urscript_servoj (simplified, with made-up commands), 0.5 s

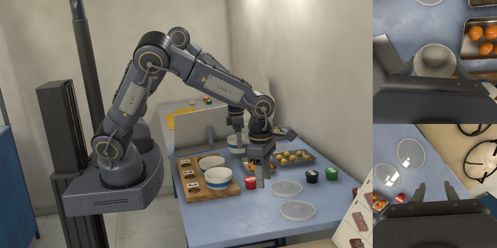R joints 12 32 2 90 -25 57 33, 502 -318 991, 1 1 -100, -50 -86 -1, 49. L joints -11 43 -15 96 -14 42 7, 499 211 921, 0 0 -100, -5 -100 0, 94. Torso joints 577. Base. Camera 329 -1271 1472, -3 96 -29, 99 0 -11
right: servoj([0.2076, 0.5609, 0.0388, 1.5631, -0.4330, 0.9922, 0.5843])
right: rq_move(141)
left: servoj([-0.1849, 0.7509, -0.2694, 1.6728, -0.2530, 0.7415, 0.1277])
left: rq_move(37)
set_torso([0.577])
set_base([0.000, 0.000, 0.0000])

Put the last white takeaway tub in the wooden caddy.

right: servoj([0.2076, 0.5618, 0.0388, 1.5619, -0.4330, 0.9924, 0.5841])
left: servoj([-0.3411, 0.5734, -0.2421, 2.0741, -0.3967, 0.5891, 0.0677])
left: rq_move(44)
set_base([0.000, 0.000, -0.0002])
